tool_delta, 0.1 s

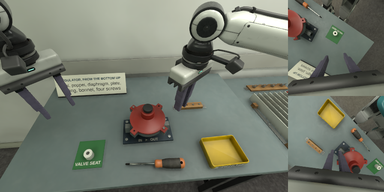R 127 339 286, 0 100 0, -78 0 -63, 19. L -267 312 252, 0 100 0, -71 0 -70, 64. Base. Head 0 46. Camera 489, 0 72 70, 100 0 0

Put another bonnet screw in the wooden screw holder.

R505545500499501482500 L500500500500500500500 E499500
